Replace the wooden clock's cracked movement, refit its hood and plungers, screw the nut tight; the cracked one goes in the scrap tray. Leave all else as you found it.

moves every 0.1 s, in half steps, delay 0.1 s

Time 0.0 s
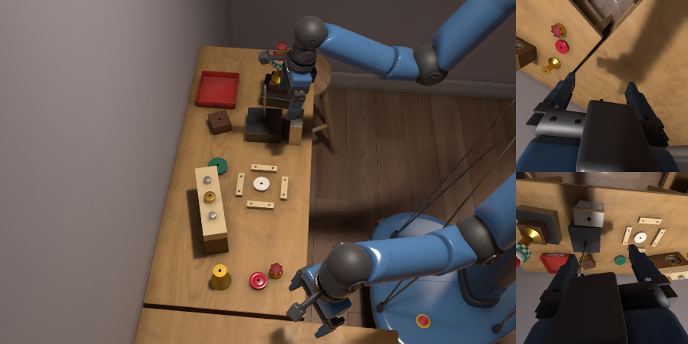C555 R520753487483598499517502401094e606723491 L527756348479598504547514413094e609726373

hold
R499486503502494506500
R499468510504484514500
R501450516509476521500
R500436519511472528500
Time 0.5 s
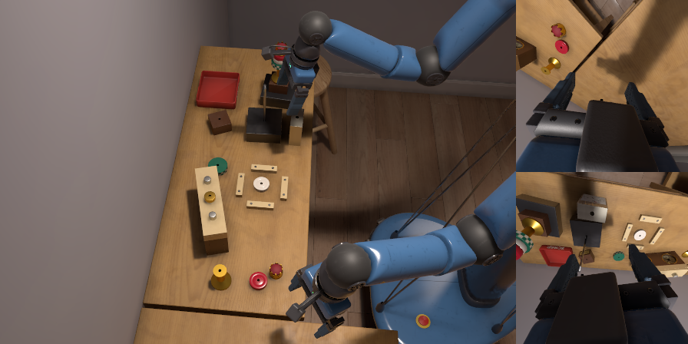C555 R520745490470596500530509405094e608724491 L527756348479598504547514413094e609726373

R499438517513472527500
R501448516513476523500
R499462513509482518500
R499480513509486513500
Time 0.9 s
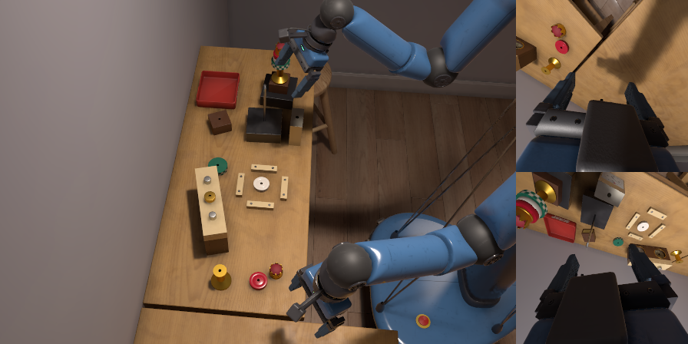C555 R520735493456590502542522412094e613726492 L527756348479598504547514413094e609726373

R498496508507490510500
R499508503505494508500
R501512502503496505500
R500508500
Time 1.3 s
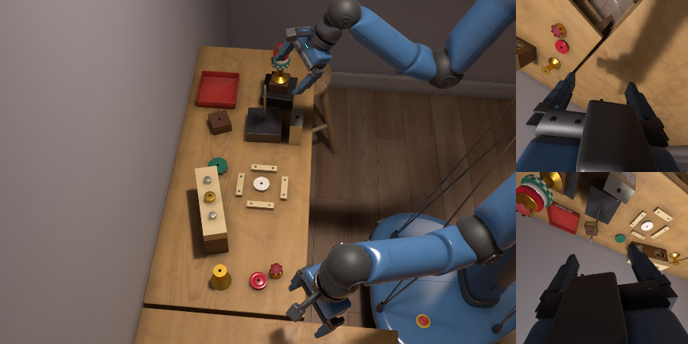C555 R520736494450587503545528415094e617727492 L527756348479598504547514413094e609726373

R500506500
hold
hold
hold
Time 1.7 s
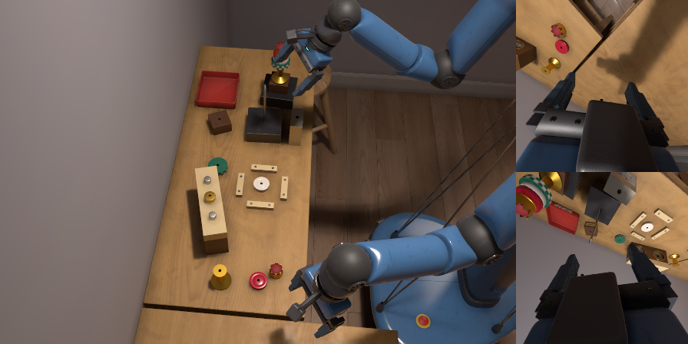C555 R520737494450587502545528415094e617727492 L527756348479598504547514413094e609726373

B502500500
B506500500
B512500500
B519499500
L496502501 B525499500
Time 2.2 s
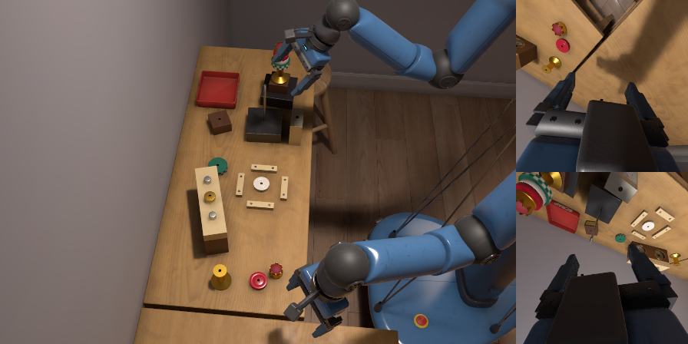C555 R517736494450587502545528415094e613727492 L524755348478598504547514413094e604726373

B528499500
B531499500
B533499500
B533499500
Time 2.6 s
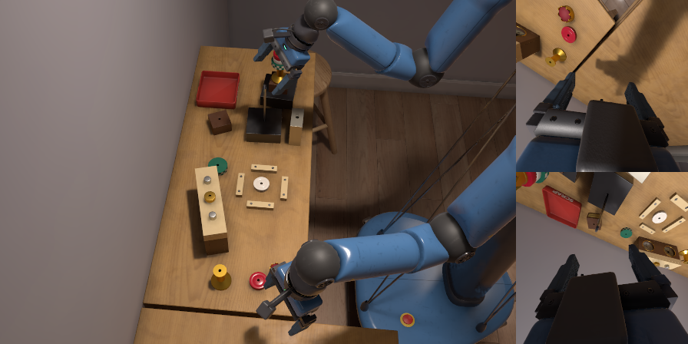C555 R501737495450587502545528415094e599727493 L508756350479598504547514413094e591726374

B531499500
B530499500
B528499500
B524499500
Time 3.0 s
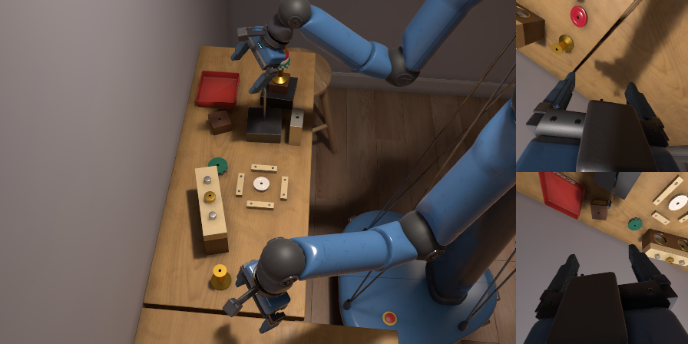C555 R489737496450587502545528415094e585727495 L496756351479598504547514413094e577726376

B518499500
B512499500
B506500500
hold
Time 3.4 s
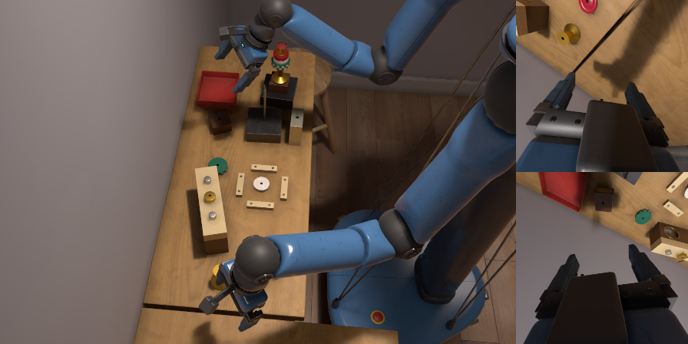C555 R481737497451587502545528415094e579727495 L488756352479598504547514413094e571726376

R504496499
hold
hold
hold
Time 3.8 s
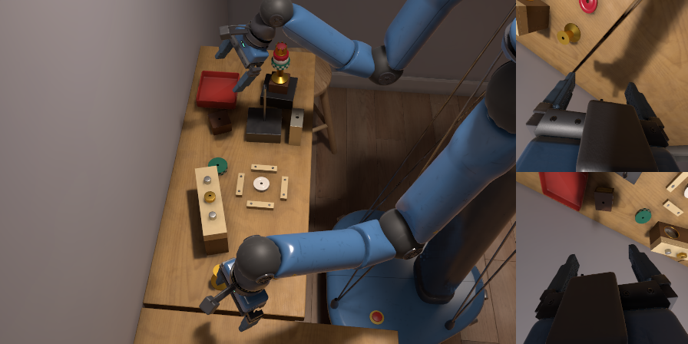C555 R482737497450587502545528415094e580727495 L489755351479598504547514413094e572726376

R495506477501498494460 L491500527512484497476
R494508451501496490460 L485498558523464492500
R493510431501494487460 L479498578531450489500
R488512417502494484460 L476496595538440485500
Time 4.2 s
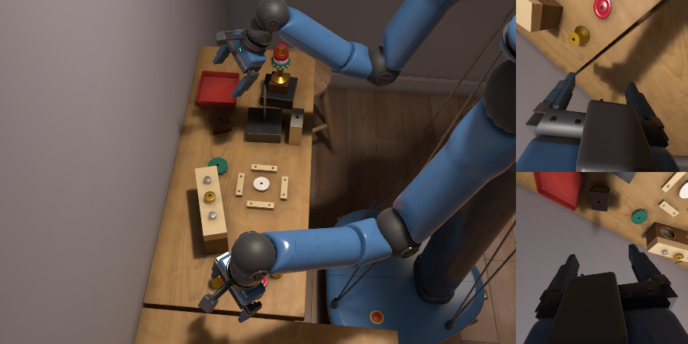C555 R481738488456590502549526417076e575726492 L486755362482597514567523429094e569725377

R486516409502492482468 L474494603541436478500
R486516406502492482500 L472496607543434474500
R488516405502492482500 L471498605541436471500
R489516402502490482500 L474500599537440469500
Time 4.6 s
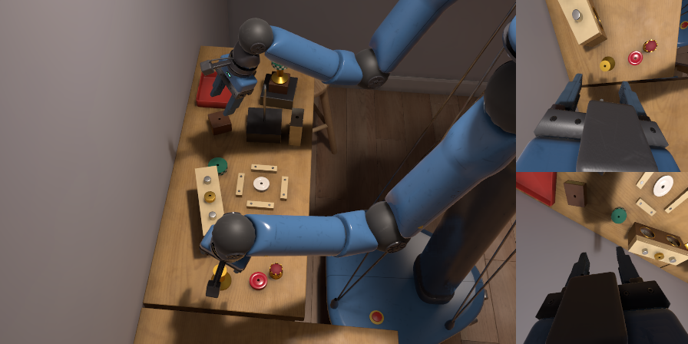C555 R478742467469595502557520420044e566721484 L480755386487593536595521478070e563723380

R487514403500490481500 L481512580532450472500
R488514405500492481500 L487524556525460476500
R490514404500492481500 L492530532518470481500
R489514402500490481500 L497528514515480486500
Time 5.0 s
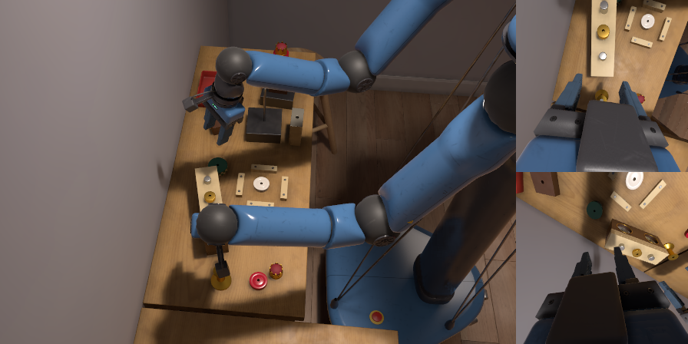C555 R475745448482598501564513424044e555713474 L476758398491587549599505510070e560721381

R489520409499492484500 L501522504507490493500
R490526418499492484500 L500516500
R493530438498494487500
R493530457499494491500 L500502500
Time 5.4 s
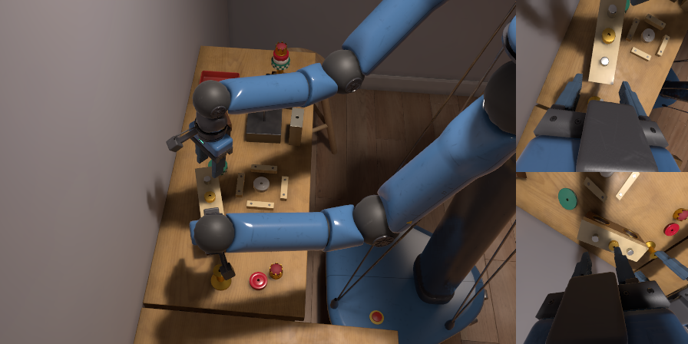C555 R473750429495600501570504429044e546701464 L476763399492585552599500516070e560721381

R498530475498496494500
R501528490498498494500
R501522497
R500514500
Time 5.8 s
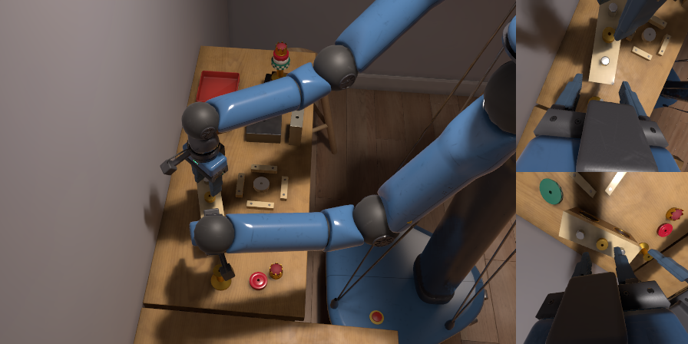C555 R472758424501600500572500430044e543696461 L476763399491585552599500516070e560721381

R500508500
hold
hold
hold
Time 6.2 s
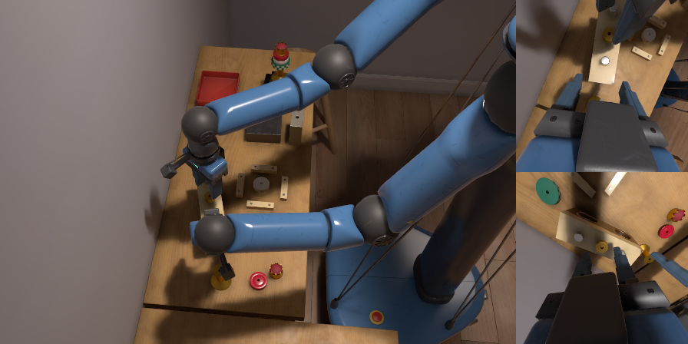C555 R472759424500600500572500430044e543697461 L476763399491585552599500516070e560721381

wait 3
L503498501
R503498501
hold
hold
R500500500
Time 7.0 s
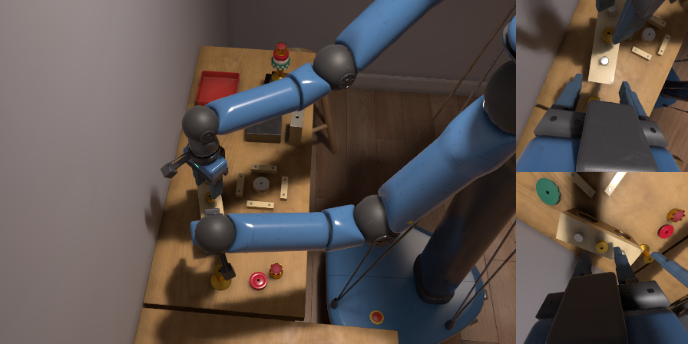C555 R472758424500600500572500430044e543697461 L477763399491585552599500516070e560721381

R500504500 L499502503
R500520500500498500500 L499514513
R500536500 L496526524500498500500
R500538500 L499532520
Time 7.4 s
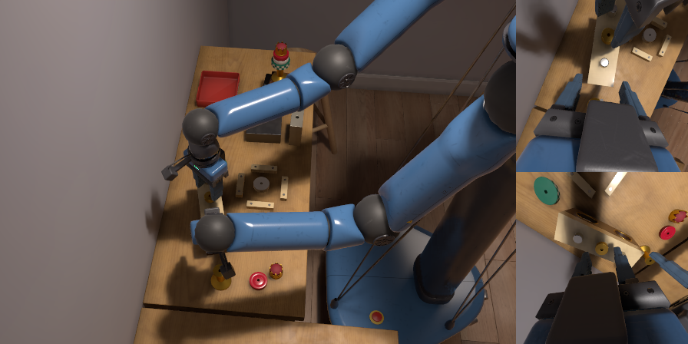C555 R472763424500600500572500431044e542696461 L476766402491585552599500517070e560722382

R500532500 L499532510
R502524499 L499526503
R502518499 L500522500
R500510500 L502518499
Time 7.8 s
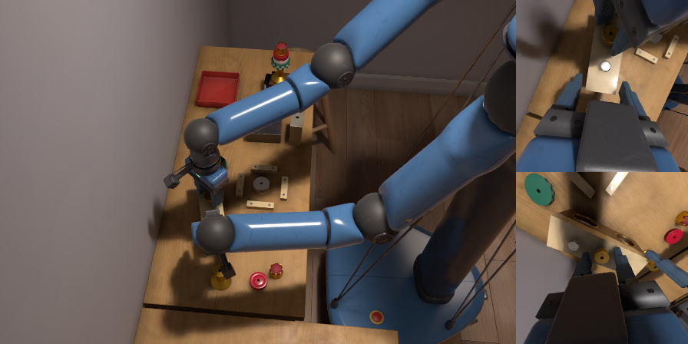C555 R472769424500600500572500431044e542695461 L476773403491585552599500517070e560722382

R500506500 L502512499
L502508499
L500506500
L500504500
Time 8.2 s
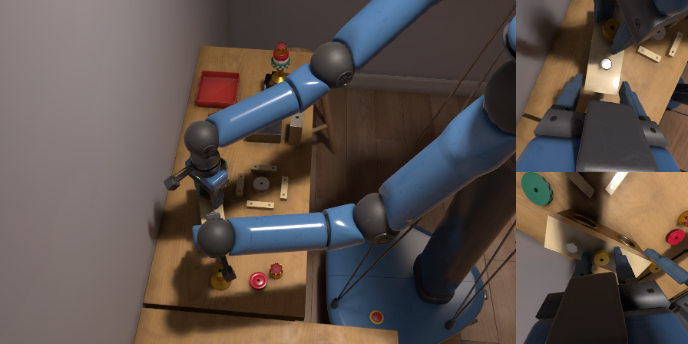C555 R472770424500600500572500431044e541694460 L476775403491585552599500517070e561722382

hold
hold
R500500500498500501460 L500498500500500500460
R500500500498500501460 L500498500500500500460
R501500502500500500460 L500500500500500500460
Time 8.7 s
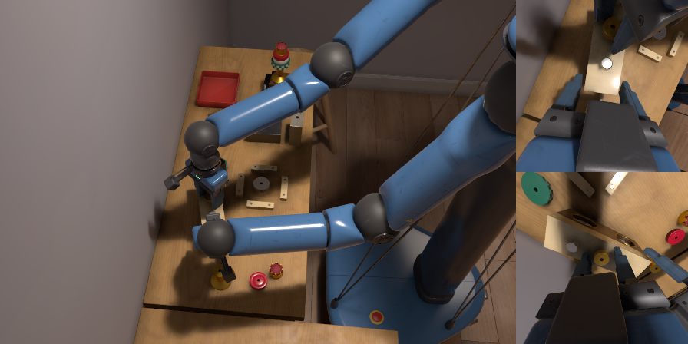C555 R472770424500600500572500431044e542695461 L476775403491585552599500517070e560722382

R501500502500500500460
R502500499 L500500500500500500460
L500498500500500500490
R502500499500492500500 L500498500501500502490
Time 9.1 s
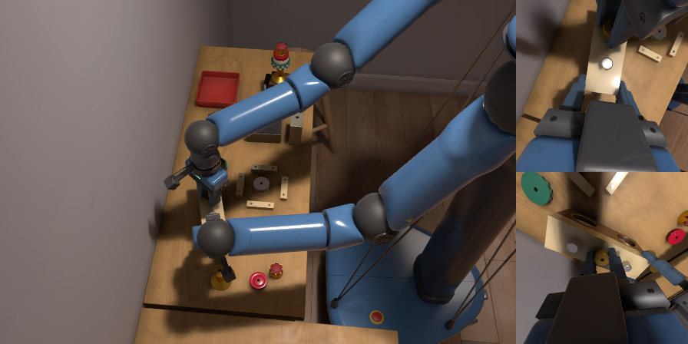C555 R472770424500600500572500431027e542695461 L476775403491585552599500517055e560722382

R502500499500456500500 L500498500501500502490
R502500499500418500500
R502500499500404500500
R502500499500400500500
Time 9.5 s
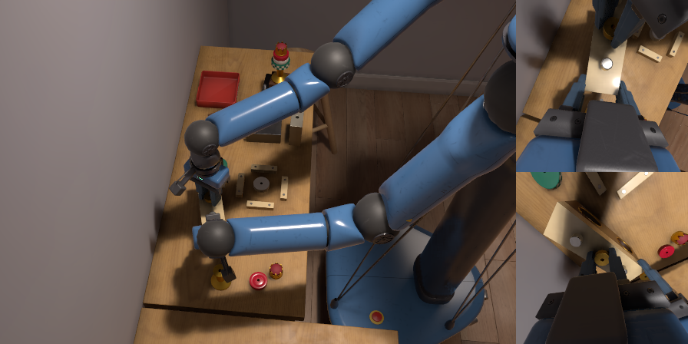C555 R472770424500600500597500475026e541695461 L476775403491585552599500517055e560722382

R502500499500398500500
R502500499501400502500
R502500499501400502500
R502500499500398500500
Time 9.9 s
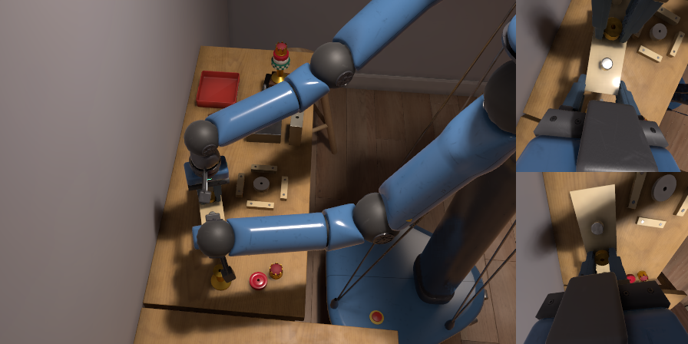C555 R472770424500600500591500541027e542695461 L476775403491585552599500517055e561722382

R500500500500400500500
R502500499500400500500
R502500499500398500500
R502500499500400500500
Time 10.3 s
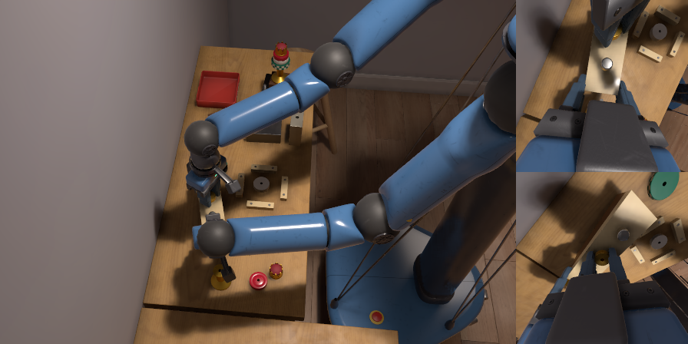C555 R472770424500600500527500596026e541695461 L476775403491585552599500517055e561722382

R502500499500400500500
R502500499500400500500
R502500499500398500500
R502500499498398501500
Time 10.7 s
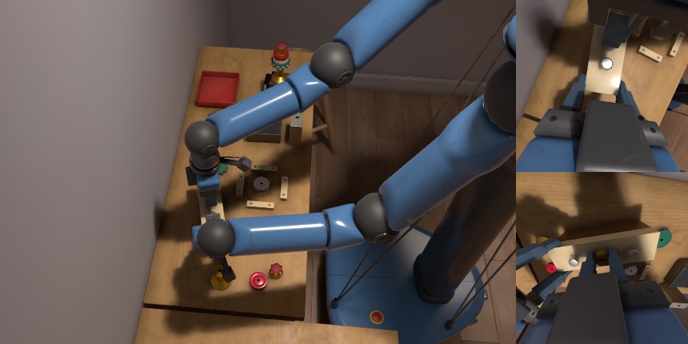C555 R472770424500600500461500592026e541695461 L476775403491585552599500517055e561722382

R502500499498400501500
R502500499500400500500
R502500499500398500500
R502500499500400500500
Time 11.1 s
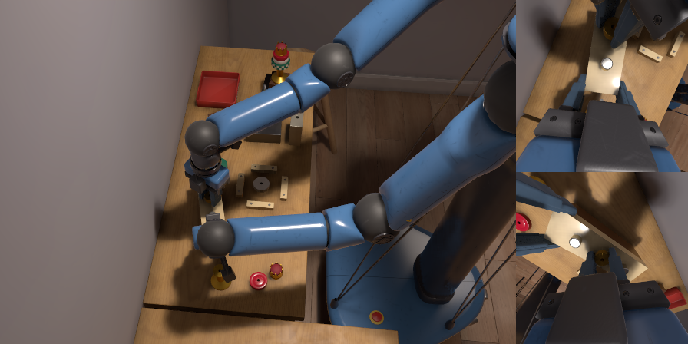C555 R472770424500600500408500539026e542695461 L476775403491585552599500517055e561722382

R502500499500400500500
R502500499500400500500
R502500499500400500500
R502500499500398500500
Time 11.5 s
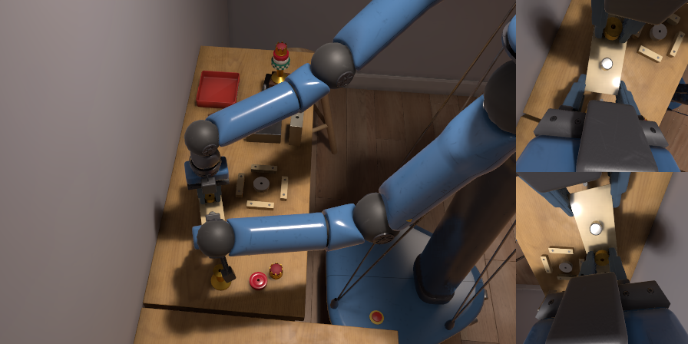C555 R472770424500600500407500464026e542695461 L476775403491585552599500517055e561722382

R502500499500398500500
R502500499500406500500
R502500499500444500500
R502500499500480500500
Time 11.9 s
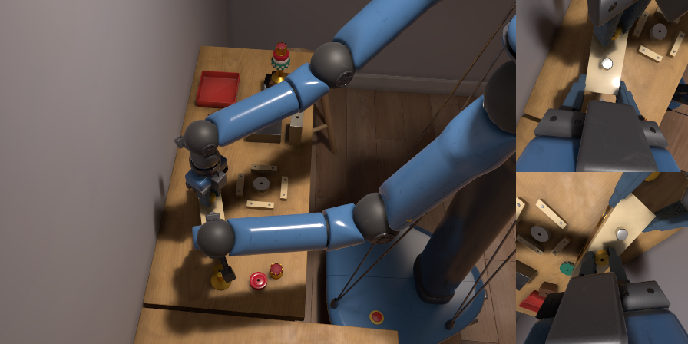C555 R472770424500600500453500412026e541695461 L476775403491585552599500517055e561722382

hold
hold
R502500499500502500512
hold
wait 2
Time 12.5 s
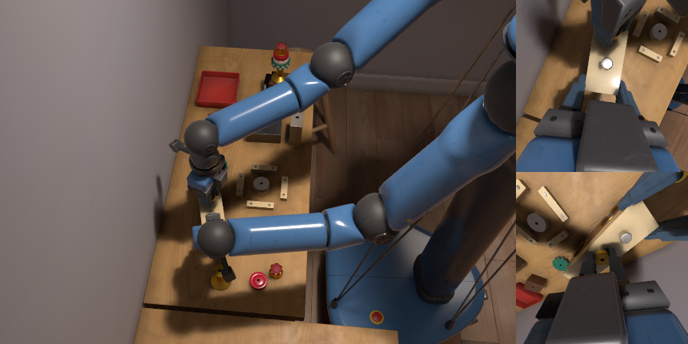C555 R472770424500600500456500410026e541695461 L476775403491585552599500517055e561722382

hold
hold
R500498500500508500500
R500498500500542500500
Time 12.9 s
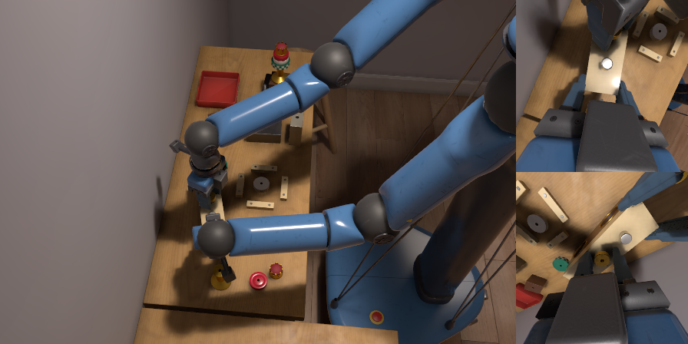C555 R472770423500600500454500411038e541695461 L476775403491585552599500517055e561722382

R500498500500580500500
R501498502500598500500
R501500502500600500500
R500500500500600500500
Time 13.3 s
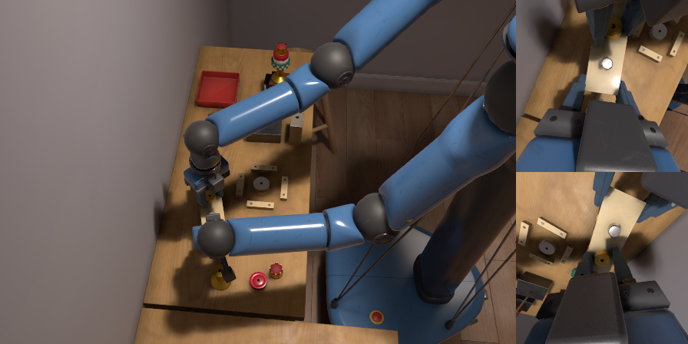C555 R472770424500600500408500460038e542695461 L476775403491585552599500517055e561722382

R500498500500602500500
R500498500500600500500
R500500500500600500500
R500500500500600500500
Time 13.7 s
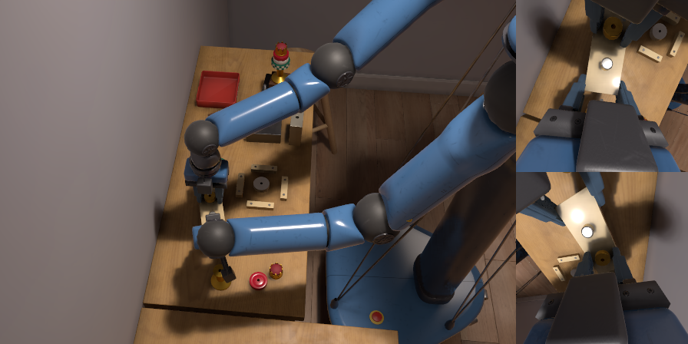C555 R472770424500600500404500526038e541695461 L476775403491585552599500517055e561722382

R501498502500600500500
R501498502500602500500
R500500500500602500500
R502500499500600500500
